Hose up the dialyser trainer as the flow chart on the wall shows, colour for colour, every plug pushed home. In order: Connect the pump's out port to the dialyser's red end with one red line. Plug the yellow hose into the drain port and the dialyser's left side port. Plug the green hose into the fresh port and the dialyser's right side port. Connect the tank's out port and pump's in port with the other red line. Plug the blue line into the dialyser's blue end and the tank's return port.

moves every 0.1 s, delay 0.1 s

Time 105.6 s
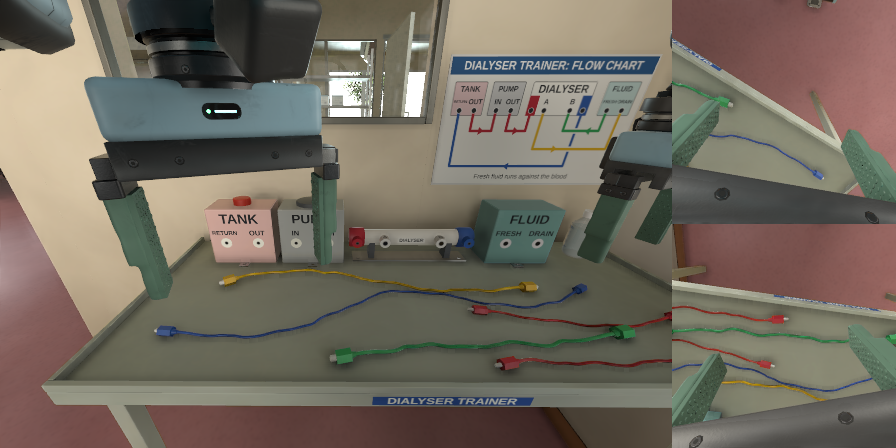C524 R586537319501600501407501464110e626497255 L485529295500600500407500464110e423495254 E479524

hold
B501498497
B505494488
B509489476
B514483463
B518477452
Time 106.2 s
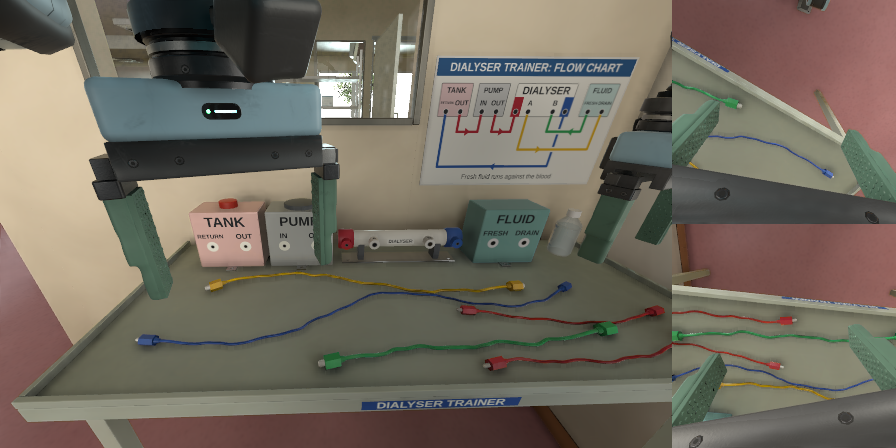C524 R586536319501600501407501464110e626497255 L485529295500600500407500464110e423495254 E479524

B521472443
B523469436
B525465429
B526463425
B527462423
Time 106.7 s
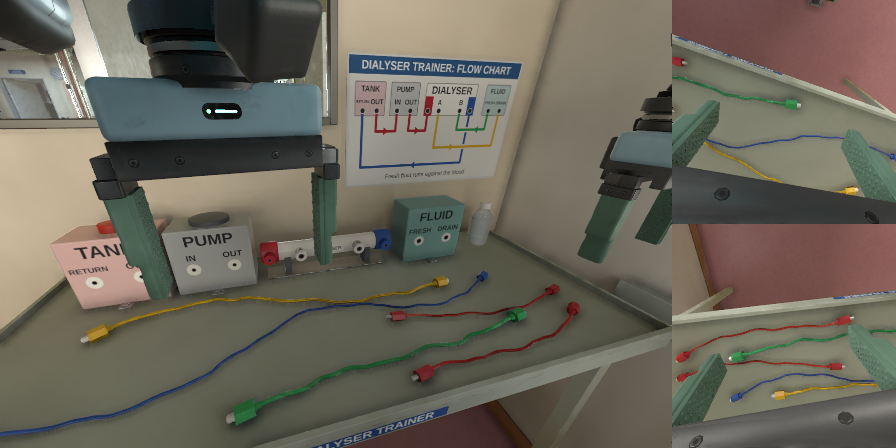C524 R586537319501600501407501464110e626497255 L485529295500600500407500464110e423495254 E479524

B527462422
B526464425
B525466428
B524468434
B521472442
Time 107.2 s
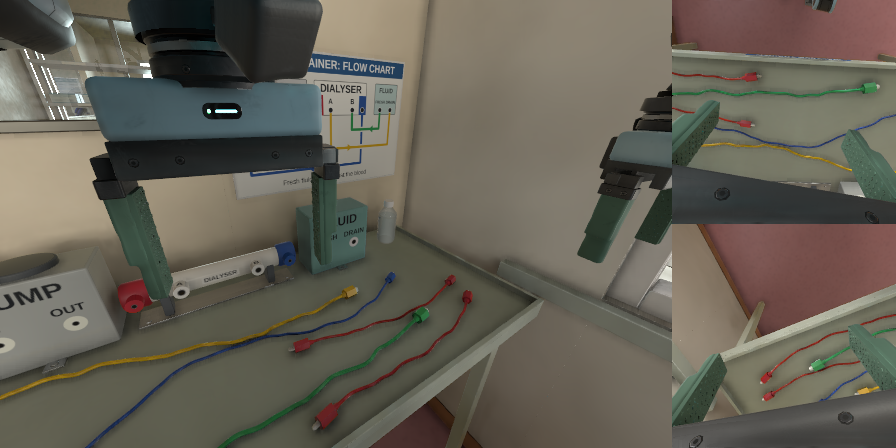C524 R586537319500600501407501464110e626497255 L485529295500600500407500464110e423495254 E479524

B518476451
B514481461
B510487473
B505493485
hold
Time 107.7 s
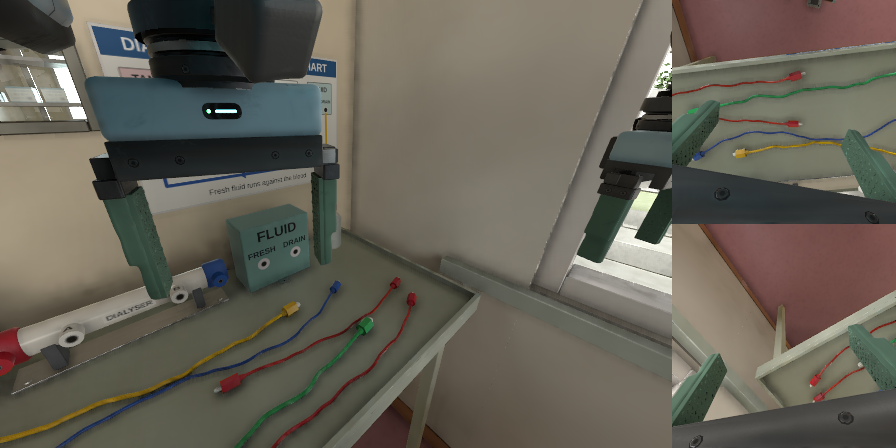C524 R586537319500600501407500464110e625497254 L485529295499600500407499464110e422495253 E479524

hold
hold
hold
hold
hold
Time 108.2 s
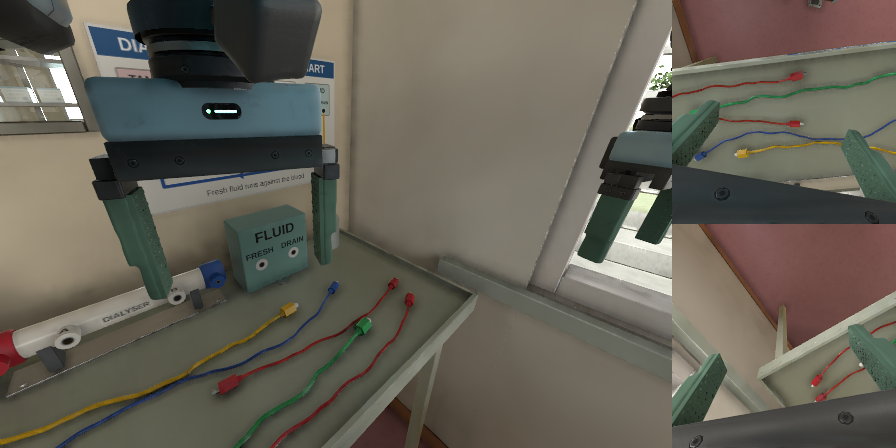C524 R586537319501600501407501464110e626497255 L485529295500600500407500464110e422495254 E479524

hold
hold
E507505
E529523
E560546
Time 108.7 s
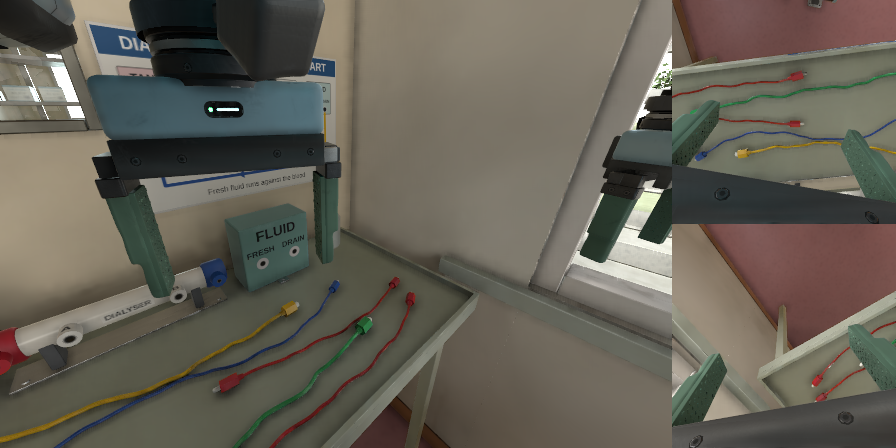C526 R589536316501600501406501467110e626496251 L487528296500600500406500467110e423495256 E481526

E586566
E594572
E580561
E549538
hold
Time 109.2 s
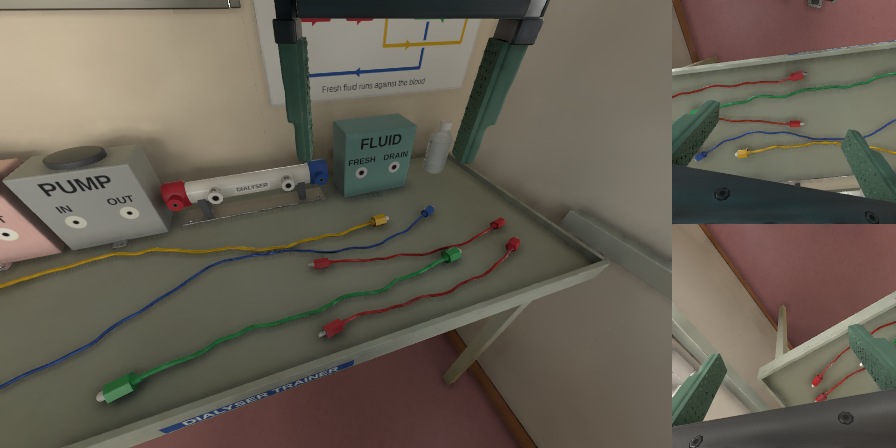C544 R616530276501600500400501508110e624490201 L515523298500600500400500508110e441489288 E505544

hold
hold
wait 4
R501500500500501500500
R504500500501502501500
R509501500502504502500
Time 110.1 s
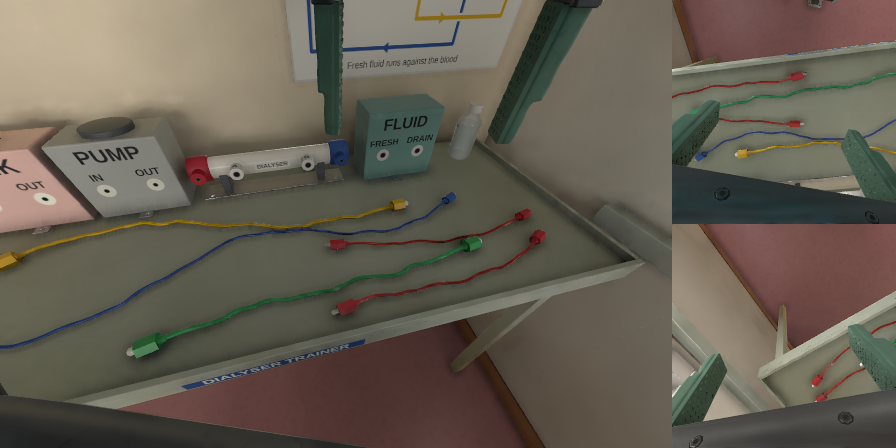C545 R617530273501600500401501512110e623490198 L517522298500600500401500511110e442488290 E506545

R513502499503506502500e508511494
R516503499504508503500e511516493
R519505500505510505500e513519493
R522509500505512506500e514522493
R524513501504514507500e516525494
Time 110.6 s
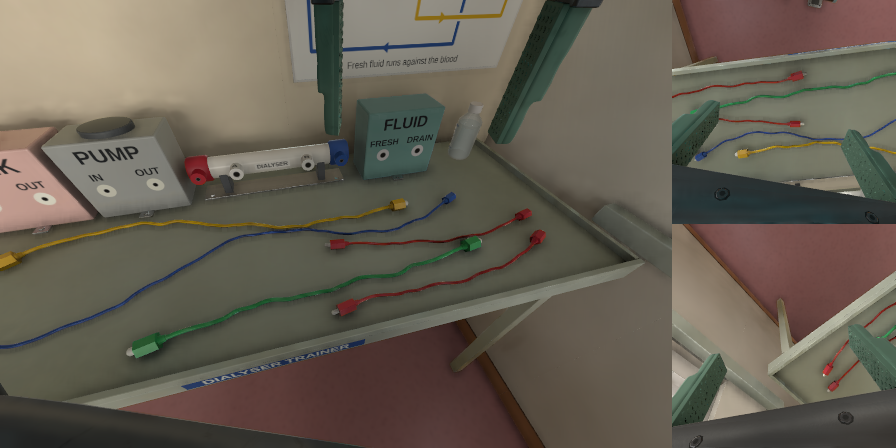C545 R626531273494600508404493525110e629499194 L517522298500600500401500511110e442488290 E506545

R525517502504516508500e517529496
R525520504504516509500e518533498
R524524507503517510500e518536501
R523528511502517511500e517536505
R520532515501517511500e517540510
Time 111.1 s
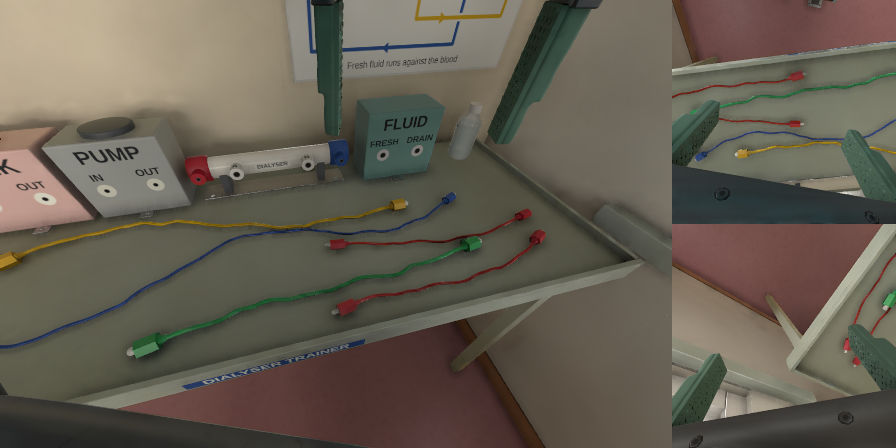C545 R639542275481596519418474551110e638517194 L517522298500600500401500511110e442488290 E506545

R516535519500517511500e517542516
R512537524498516511500e515540522
R506538530497515511500e512537526
R500538536496514510500e510536533
R494535540494513508500
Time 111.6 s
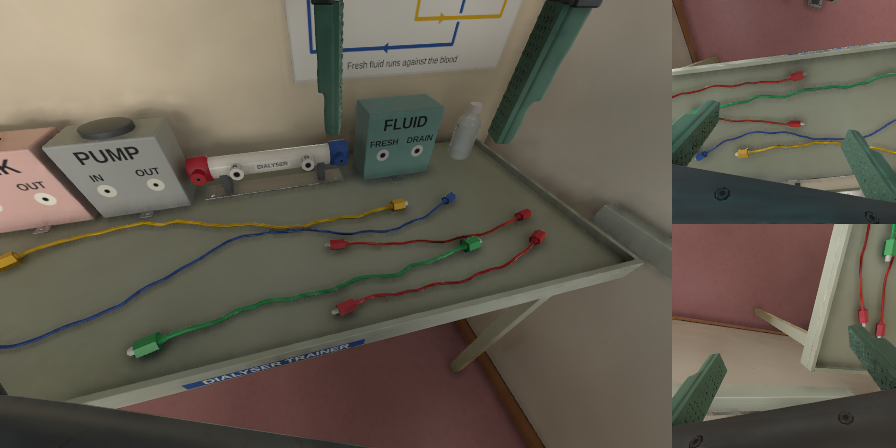C545 R646561288467591524444461573110e646538207 L517522298500600500401500511110e442488290 E506545

R488532544493512506500e504528543
R482528547493511504500e501520546
R477523550493510501500e496515549
R473518554492510499500e492510555
R470510553493509496500e489499555
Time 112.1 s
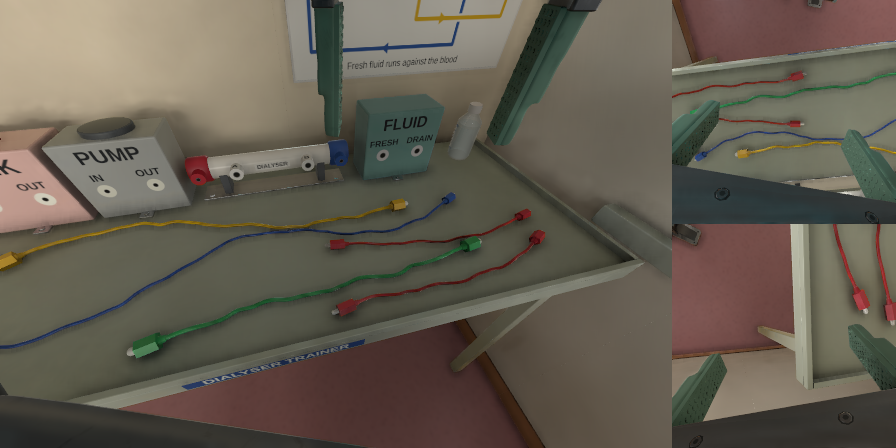C545 R637577313464591519465468588110e645549233 L517522298500600500401500511110e442488290 E506545

R471505550494509493500e486492551
R475500547496507491500e482491551
R482498544497502491500e479488546
R489501542498498491500e476489545
R493502539499496491500e475491541
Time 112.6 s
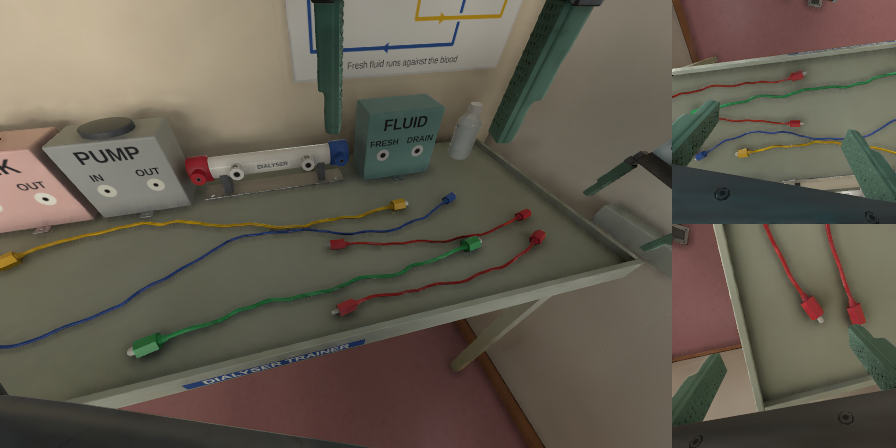C545 R625578339478597513471480594110e634544260 L517522298500600500401500511110e442488290 E506545

R493499536500495491500e474491537
R493498531499495491500e473489533
R493495528499495490500e472487530
R494492525500495490500
R494490522500496491500
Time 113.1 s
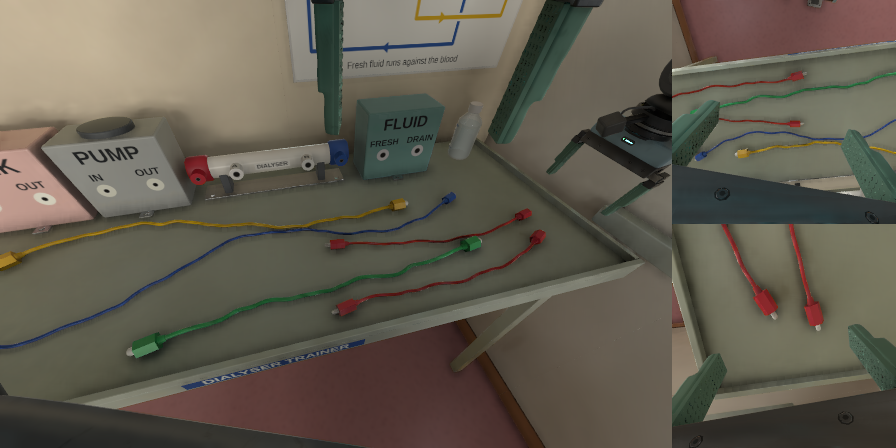C545 R621577356494599510460489591110e619538277 L517522298500600500401500511110e442488290 E506545

R494490519499497491500
R494489516499497491500
R495488513500498492500
R496489511500498493500
R497490509500498494500
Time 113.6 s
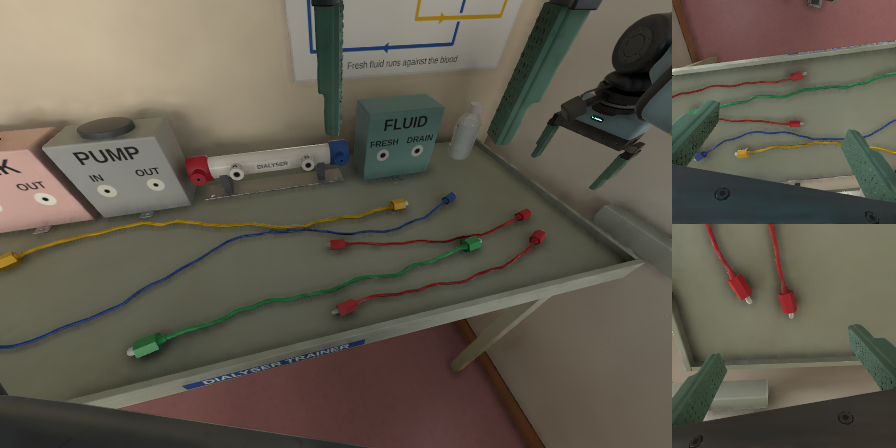C545 R618572365509599509454496589110e606533286 L517522298500600500401500511110e442488290 E506545

R497491507500499494500
R498493505500499496500
R498494504500499497500
hold
R500499501
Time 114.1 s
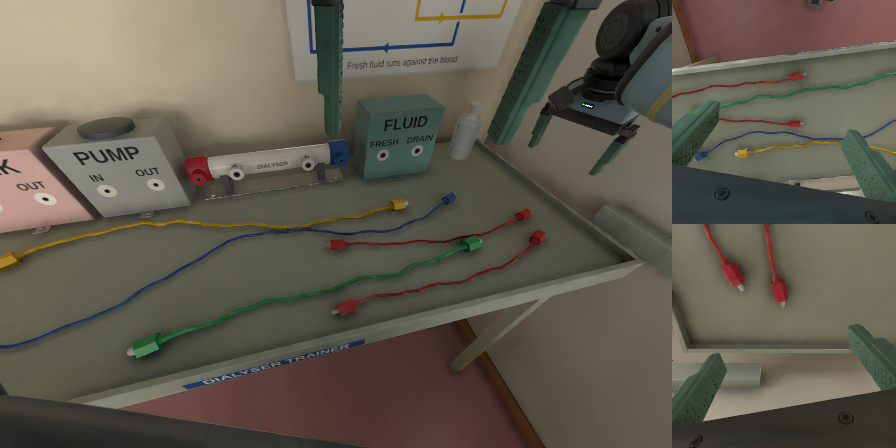C545 R616568369516598509452500588110e601530289 L517522298500600500401500511110e442488290 E506545

R501500500
hold
hold
R500502500500500500460 L499506505501495500460
R500505500500500500460 L497512510502489500460
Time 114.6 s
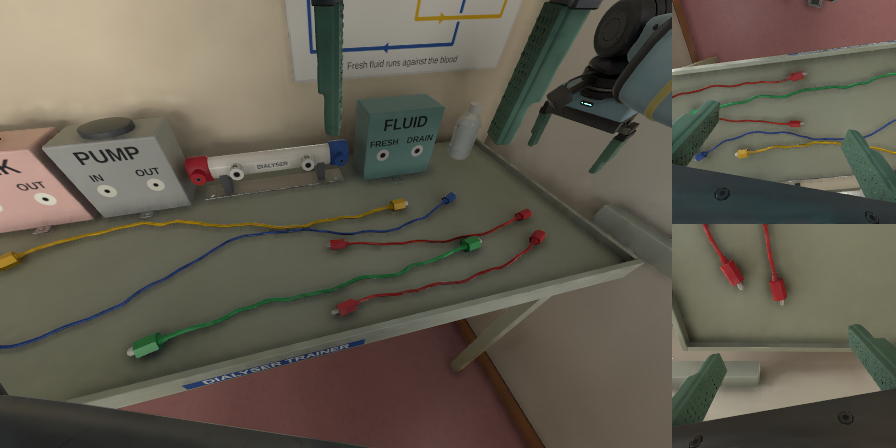C545 R616568369516598509452500588104e601530289 L516523299500600501400500508103e442489291 E506545

R500509500500500500460 L496518515503485500460
R500510500500500500460 L495522519503483500460
R500511500500500500464 L494525521503482500466
R499512500e505503498 L494526522503482501500
R499512500 L494526522504482501500e497504503
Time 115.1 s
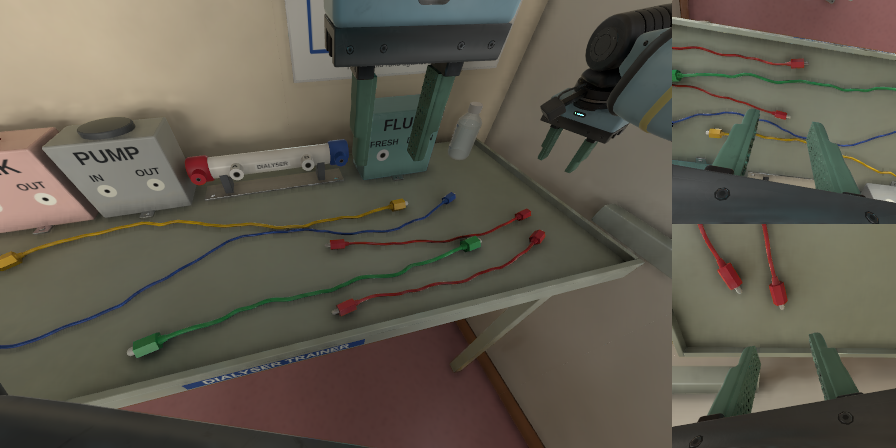C545 R616573368517598509452500588038e603533288 L514535309498600506403500477039e439491293 E506545

R500511500 L494527521504482501500e498503503
R501511500 L493526521504482501500e499504504
R500512500 L493527522503482502500e501506505
R500513500 L493526522503483502500e503507505
R500512500 L494526522503483502500e504507505
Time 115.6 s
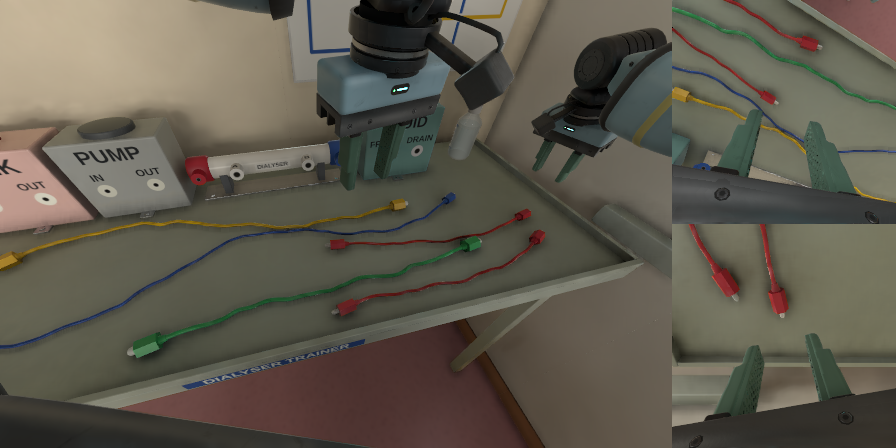C545 R616579369517598509452500588038e605536287 L510549321492599511416500446039e439494295 E506545

R500512500 L494526521503482502500
R500510501 L493525521503482502500
R500512500 L493527521502482502500
R500512500 L493527522502482503500
R500512500 L493526521503482503500
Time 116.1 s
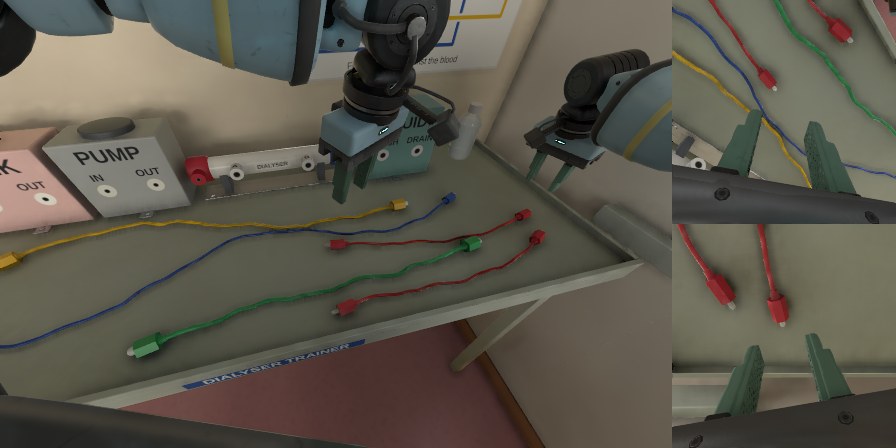C545 R616586369517598509452500588038e606539287 L507564332484598511438499421039e443500299 E506545

R500511500 L493526520503483503500
R500511500 L493527519502483503500
R500512500 L494527518502482503500
R500512500 L494529516502482503500e515515506
R500511500 L495531512501483503500e516516506
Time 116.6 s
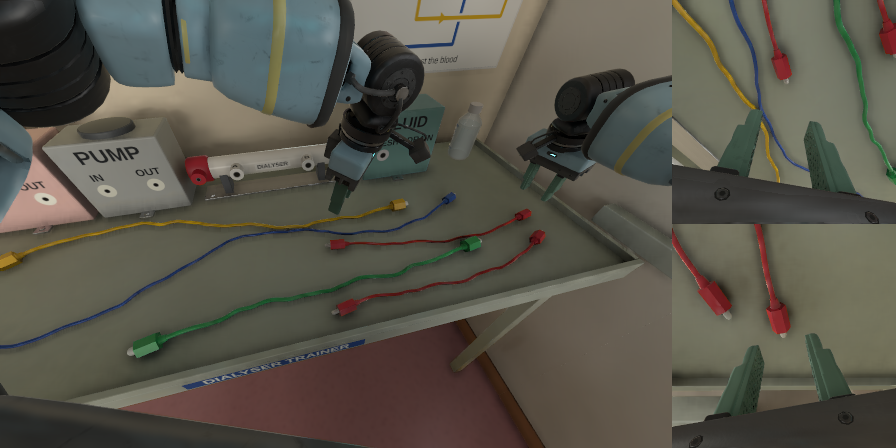C545 R616592369517598509452500588038e607542287 L503578342475597508468500405039e449508303 E506545

R500512500 L496532508501482504500
R500511500501500500500 L498532505501482504500
R500511500 L499531501501483503500
R500508500 L499526499501483503500
R499506500 L499519499500485503500
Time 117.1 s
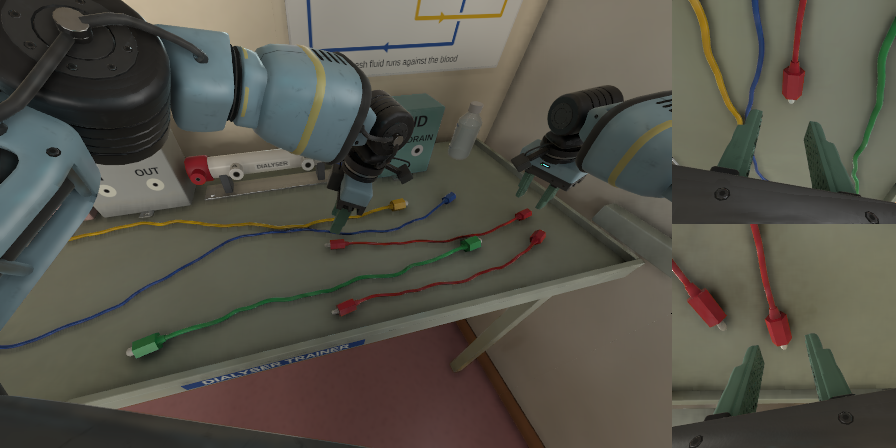C545 R616597369517598510452500588038e607545286 L502595344468595500501500400039e457518306 E506545

R500505500 L499513499500489502500
R500503500 L500507499500494501500
hold
hold
hold
R503509498 L503510499
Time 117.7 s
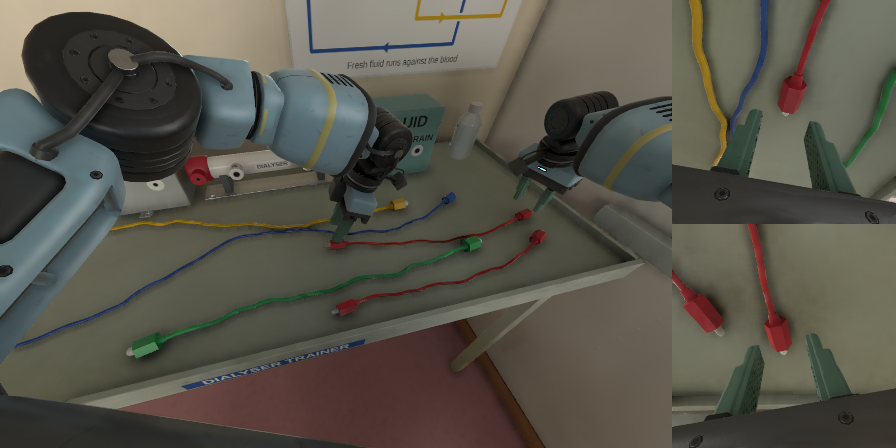C545 R616599369517598510452500588038e607546287 L502598344466594496511500401039e459521307 E506545

R506519497 L507519498
R505524498499501500500 L506524498e503521505
R502520500 L502521499e497521506
R499513500 L499514500e497514504
R499505500 L500506500
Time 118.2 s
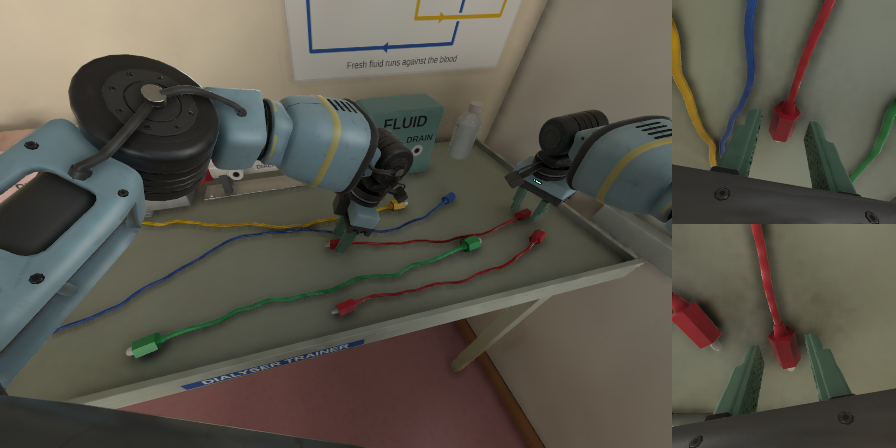C545 R618608368517598509453500588038e607550286 L503608343466594496511500401039e459530308 E506545

hold
R501501499
R500500500500500500461 L500500500500500500461
R500500500
hold
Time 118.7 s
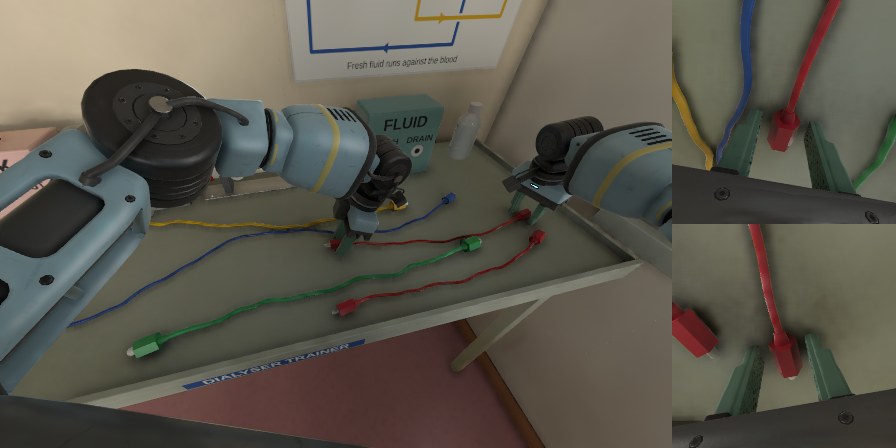C545 R618609368517598509453500588031e607551286 L504609343466594496511500401030e460530309 E506545

hold
hold
hold
R500489500 L500489500
R500477500 L500477500
R500463500 L500463500
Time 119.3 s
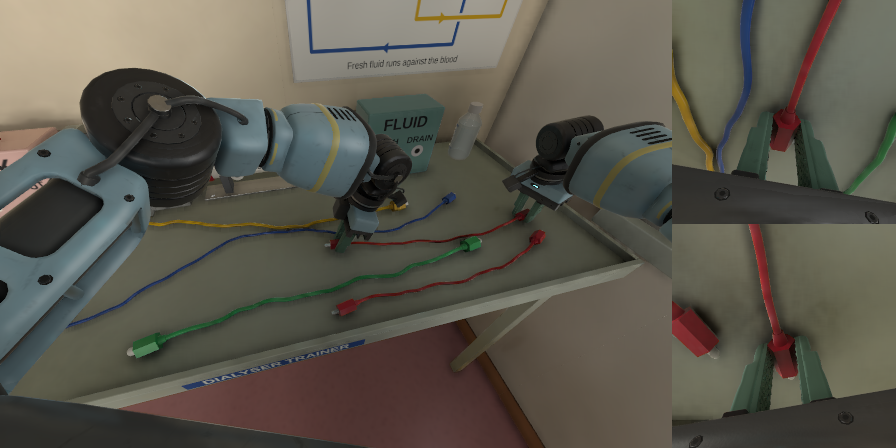C545 R618606368517598509453500588021e608548286 L504606343466594496511500401021e459527308 E506545

R500455499e500476500 L500456500
R500449500e498472499 L500450500
R500451497 L500451497
R499455487 L503454488
R499459477 L506459478
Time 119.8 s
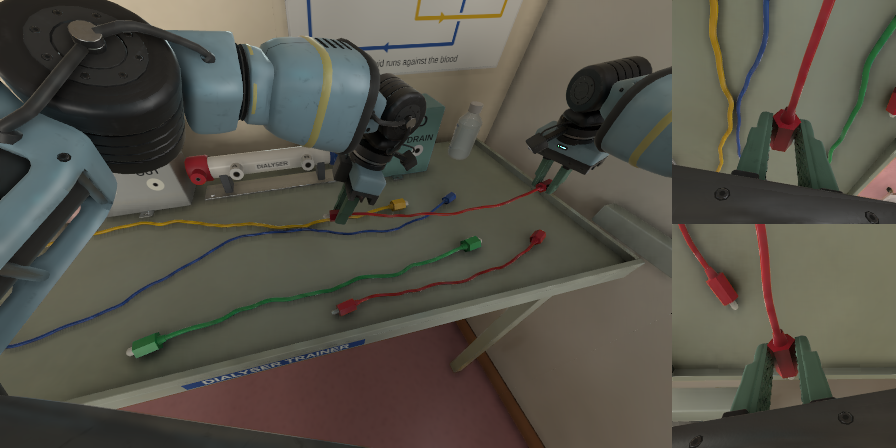C545 R618581366517598509453500588021e610535284 L504581342466594496511500401021e457514304 E506545

R500474464 L509473466
R499486457 L510485460e497480491
R499495460 L509494462e499484492
R498499468 L508498469e500489494
R498501481 L505501482e500495497
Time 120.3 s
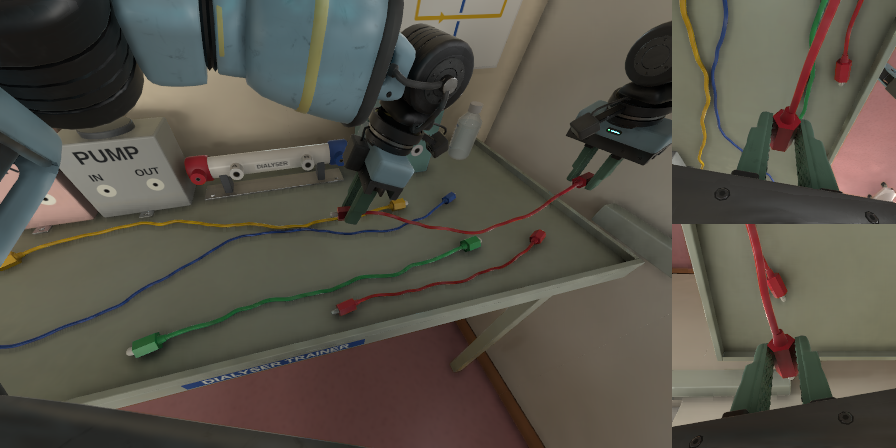C545 R617571348517598510453500588021e626534269 L508571324466594497511501401021e455504300 E506545

R499501493 Le500497498
L500501500
hold
hold
hold
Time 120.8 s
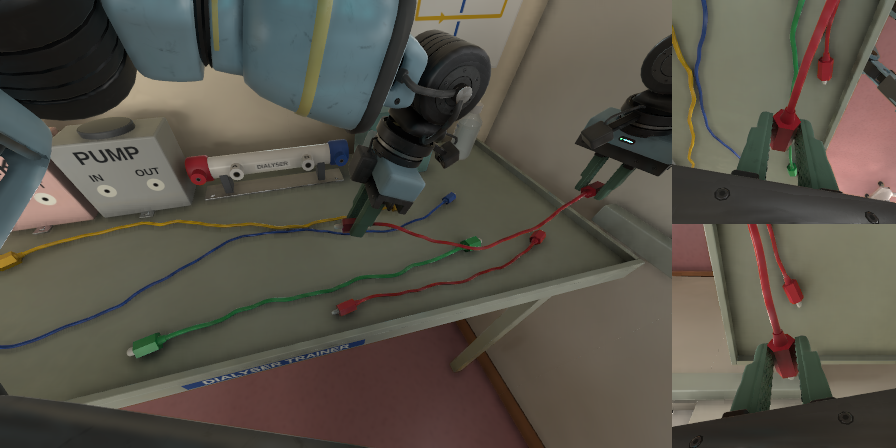C545 R617571344517598509453500588021e628534267 L509571321466594496511500401021e455504300 E506545

B501503504
B504509512
B507516522
B510522530
L497500501 B512528537
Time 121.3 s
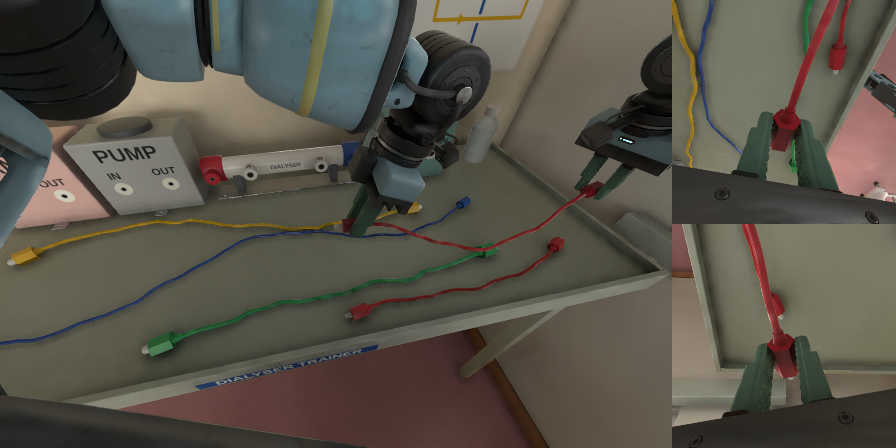C545 R617571345517598509453500588021e627534268 L509571321466594496511500401021e455504300 E506545

B514532542
B515534546
B515535548
B514535547
B513532543
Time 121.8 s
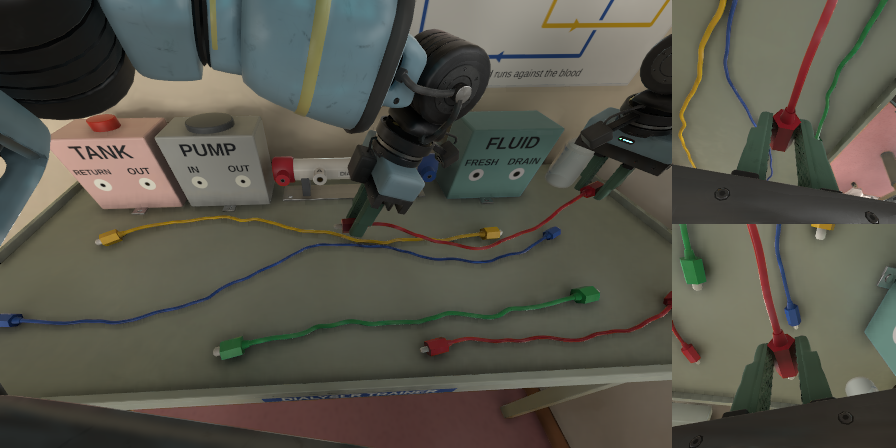C545 R617571344517598509453500588021e628534267 L509571321466594496511500401021e455504299 E506545

B512529539
B510524533
B508518525
B505511515
hold
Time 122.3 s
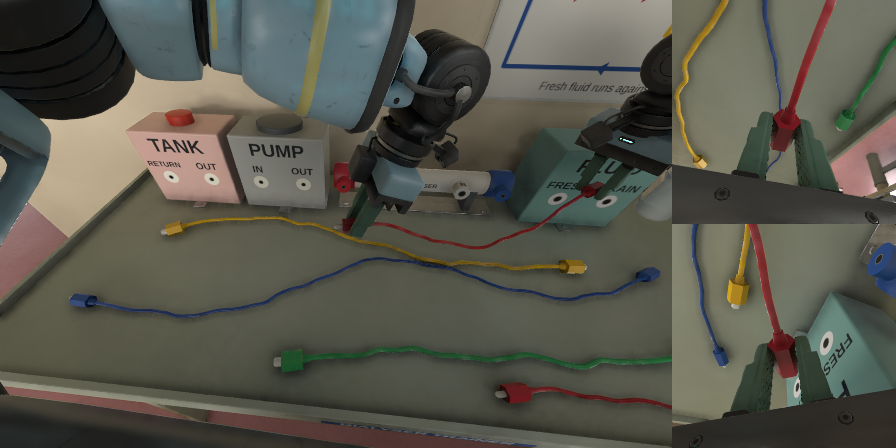C545 R617571344517598509453501588021e628534267 L509571321466594496511500401021e456504299 E507545

hold
hold
hold
hold
L499500501
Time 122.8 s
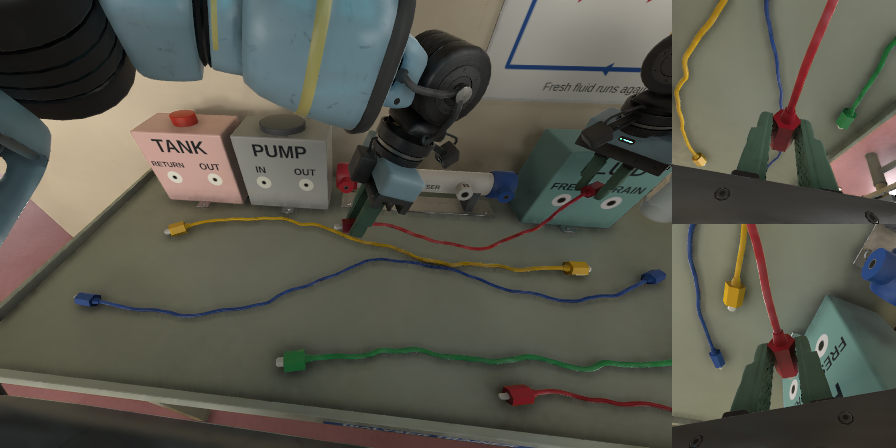C545 R617571344517598509453500588021e628534267 L509571321466594496511500401021e455504300 E506545

hold
hold
R494500499500498500500 L498500502500503500500
R486501499501496501500 L494501506501507500500
R476502499502493501500 L490502509502512500500
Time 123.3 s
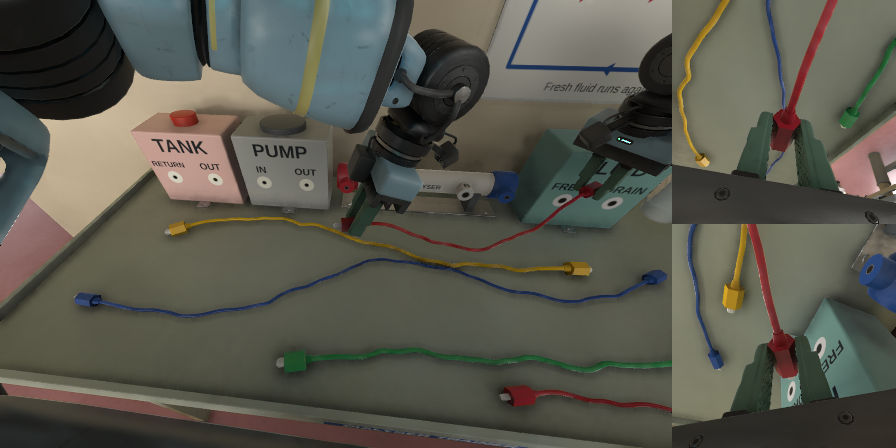C545 R614571344516598510450499587021e628535267 L508571322466594499506501400021e454504300 E506545

R469503500502491501500 L488503512503516500500
R462504502502490502500 L486504514503519499500
R457505504502490503500 L484506516503519499500
R455505505502490502500e491500510 L483507517502519499500
R455505504502489502500e489499512 L484507516502519499500
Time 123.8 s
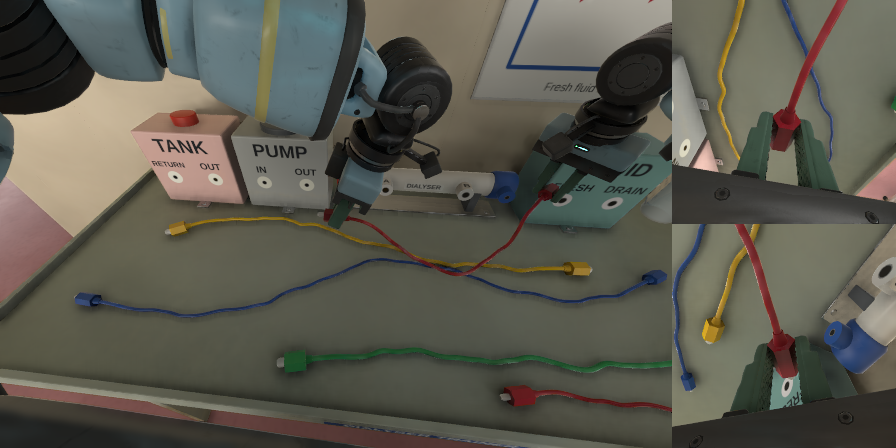C545 R594574345511598517436494576021e625536271 L500574330469594514473506404021e445504301 E506545

R455505504502489502500e487500514 L485507516503519499500
R455506504502490502500e485502516 L485507516503518499500
R455507504501490503500e485503515 L485508516502518499500
R455505504502490503500e484502515 L485507516502519499500
R455505504502489503500 L485507515502519498500
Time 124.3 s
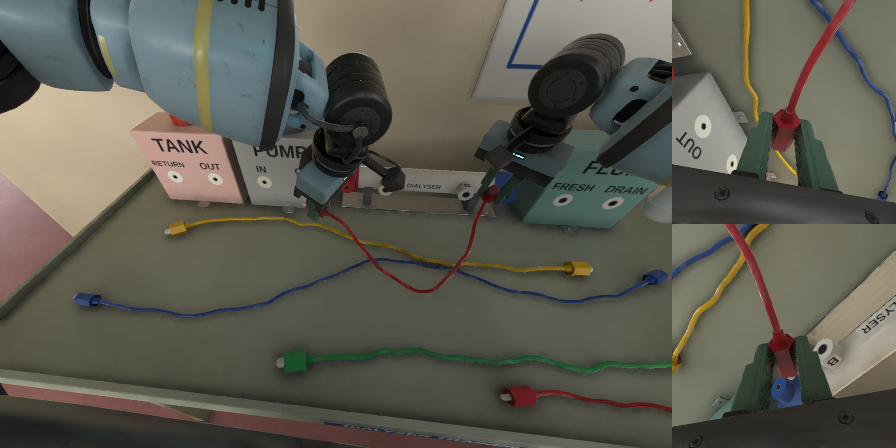C545 R570576348503598521422489562021e617536279 L492578339478593528442511419021e432505302 E506545

R456506504502489502500 L485508515502518498500
R456505504502490502500 L486507515502518498500e474505499
R456505504501490503500 L486507515502519498500e474505498
R455505504501490503500 L486507515502519497500
R455506504501490503500 L486509515501518497500
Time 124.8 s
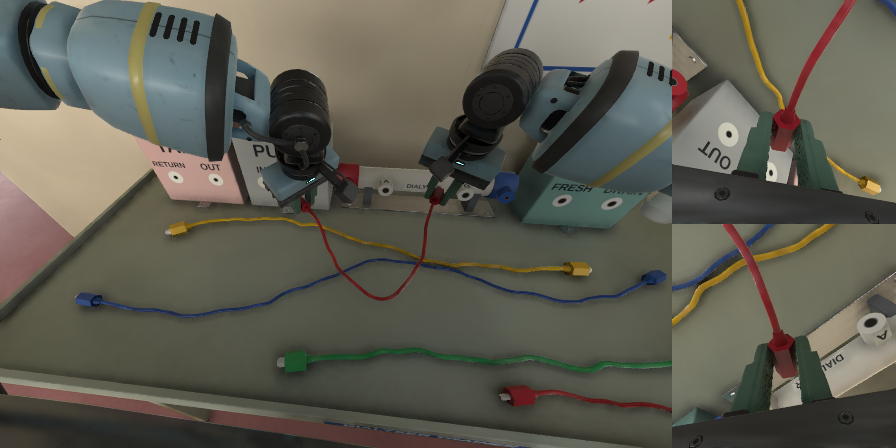C545 R546580350495597524412484546021e605539287 L484582347493593537418516445021e418509302 E506545

R454505504502489503500 L488509515501518497500
R456505504501489503500e473502514 L491509516501519497500
R456506504501490503500e472502513 L495511517502519497500
R457507506501490503500e471504512 L498513517501518497500
R458510509501490503500 L504513516501518498500
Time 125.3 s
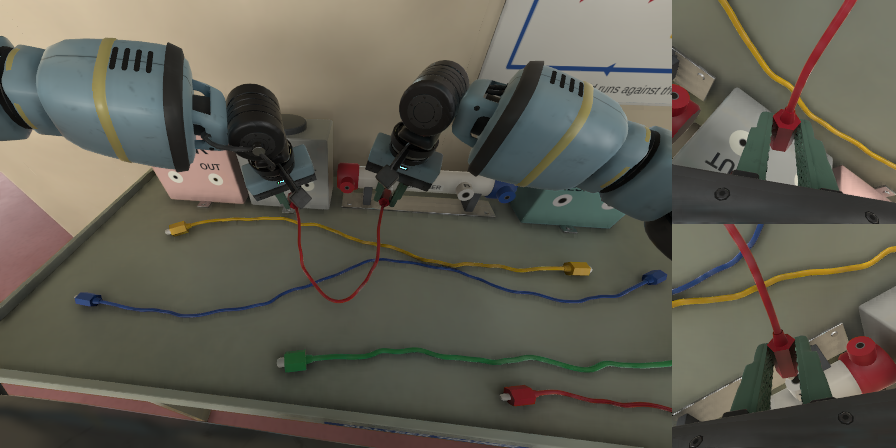C545 R522583352485596524406479527021e591541294 L480587356511592538405521476021e407517302 E506545

R460513512501490503500 L510514514501519497500
R467515514501490503500 L513512510501519497500
R476514514501491503500 L512509507500517497500
R485511511501494502500 L510505505500512498500
R490507508501496501500 L507504503500507499500
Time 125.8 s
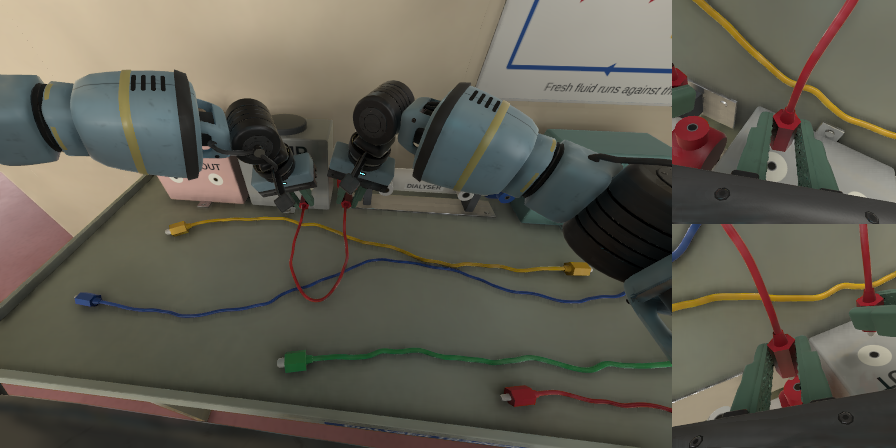C545 R506590359477595521404474511021e577546298 L486593361526591532404526506021e407525304 E506545

R495503504 L504502501
L501501500500501500500
hold
hold
R500501500
R501501501 L499499501
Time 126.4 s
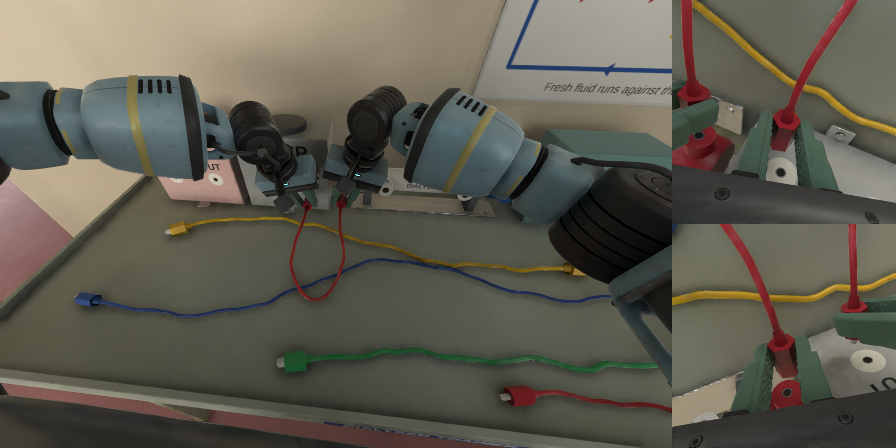C545 R504591360476595522404474510021e575547298 L487594362527591532404526509021e407526305 E506545

R504501506500499500500 L495495508
R508501511 L492492515e500497499
R506501511 L493495514
R503501509 L498498510
R501502507 L500502507
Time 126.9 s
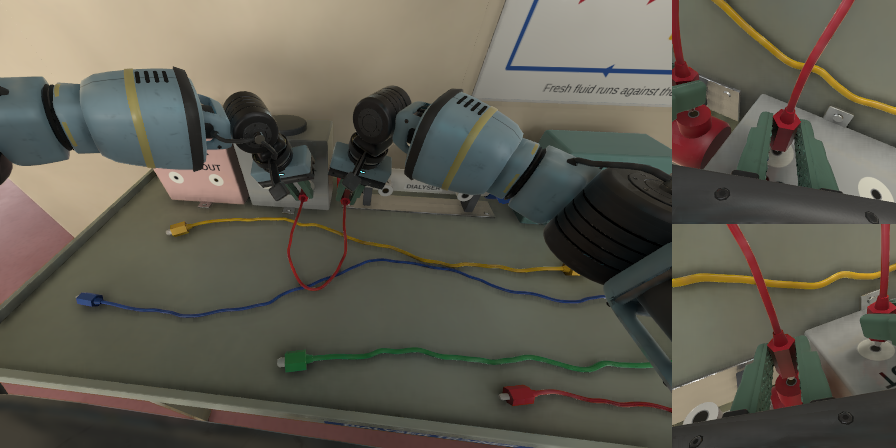C545 R507592365476595521404474509021e574547299 L484592367527591531404526509021e408527305 E506545

R501501507 L500501507501500500500
R501500510502501500500 L501501510502500500500
R501500514503501499500 L501501514503500500500
R502500517503501499500 L501501517503499500500
R502500519504501500500 L501501519503499499500
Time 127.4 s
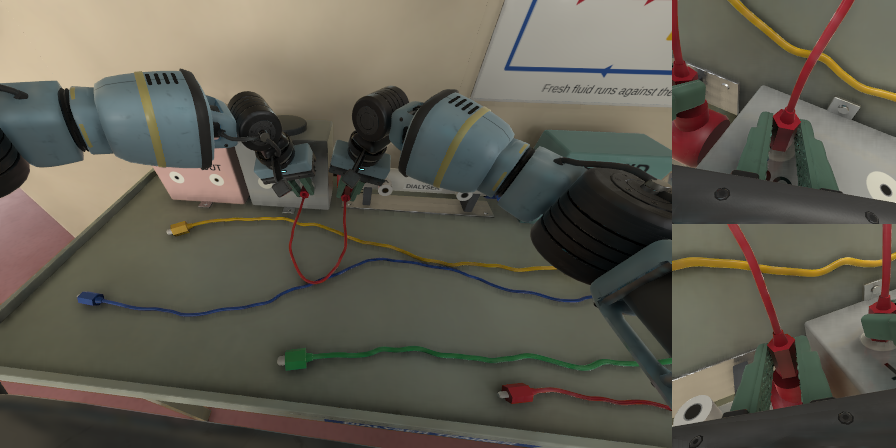C545 R507593369477595522404475509021e570548300 L485592372527590533404525509021e410528308 E506545

R502501519 L501501517
R502501519 L501501516
hold
R501500515 L501501515
R501500508502500501500 L500501509502499499500
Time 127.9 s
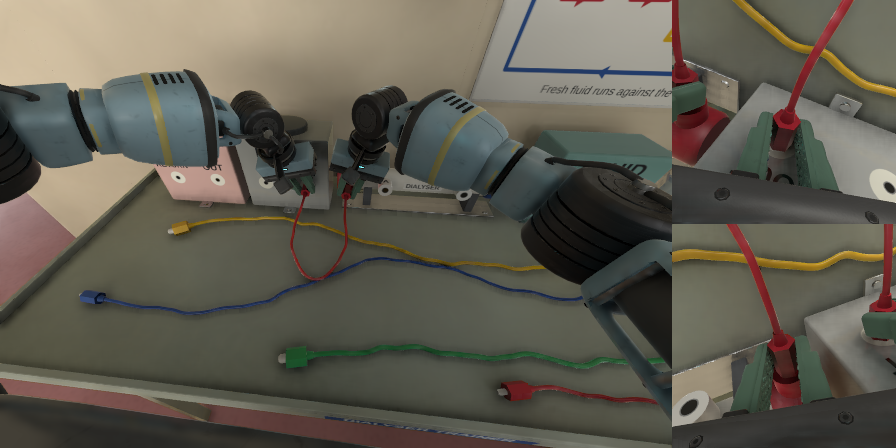C545 R508593371478595522404475509021e568548301 L485592374527591532404525510021e411529309 E506545

R500499501500499501500 L500500503500500500500
R500499500499499501500 L500500501499500500500
hold
L500500502
hold
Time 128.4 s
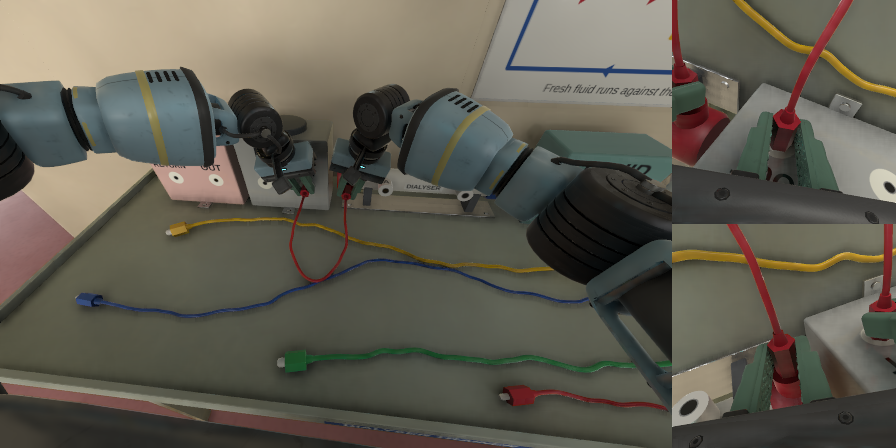C545 R508592369477595521404474509021e570548299 L485592372527591531404525510021e410528307 E506545

R500500501500500500518 L500500502500500500518
hold
hold
hold
R500499499 L500499499500499500500
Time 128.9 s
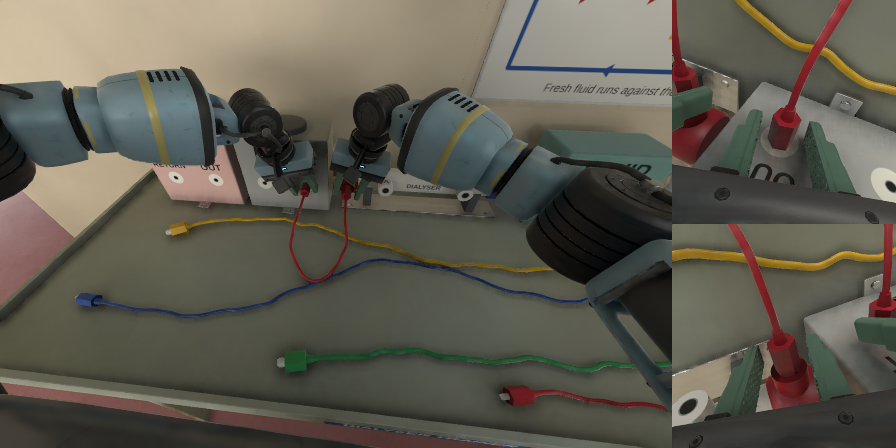C545 R507592369477595521404474509039e570548299 L485592372527591531404525510039e410528306 E506545

R500493499501502500500e503493501 L499495499500497500500
R502485498501504499500 L498490499500495500500
R510477495501508498500 L496484499501489501500e502483497
R519473491501512498506 L492478498501484502506
R532481488501515497500 L485478495500481503500
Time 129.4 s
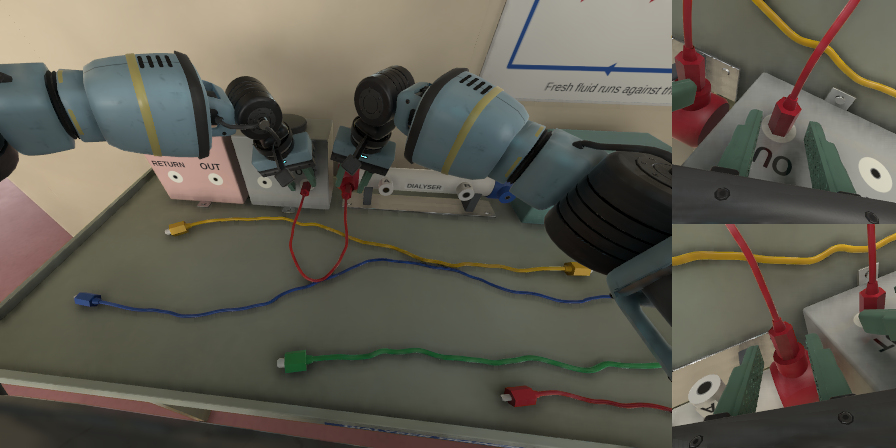C545 R512583367481595525405476519040e575541298 L483585371521591536403524495044e411522304 E506545

R542490486501515497500 L476482494499481503500
R547497485501515497500e543494488 L469490494500481503500
R548499485500514497500e541494486 L467496494500481503500
R548500484500514497500e538497485 L466498494499481503500
R548500484500514497500e535498484 L466499495499481503500
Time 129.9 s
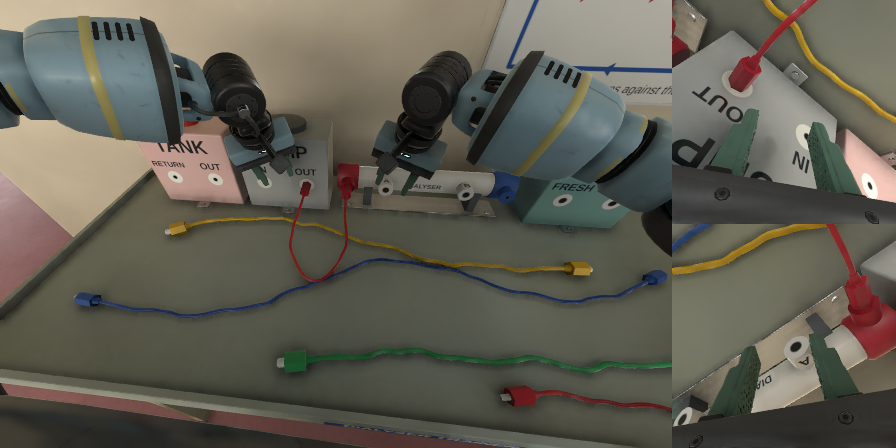C545 R536580359494595531413480544045e596538292 L467580368502592540410519461045e405515300 E506545

R548499485500515496500e532497483 L466500494499481502500
R548500485500515496500e531497482 L467500494499481502500
R547501484499514497500e529499482 L466501494498481503500
R548499484499514497500e528499480 L466500493498481503500
R548499484499515497500e526498480 L466499493498481502500e488504496
